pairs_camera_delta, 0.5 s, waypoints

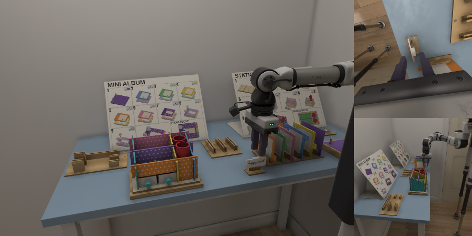R 261 99 730, 4 94 34, -22 -33 92, 32. Base. Camera 443, -5 -94 -34

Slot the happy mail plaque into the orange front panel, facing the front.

position x=-2 y=+36 z=+14 rotation rx=+0.1 ry=+0.5 rz=+0.0 | base forward=+0 left=+0 turn_left=+0.0
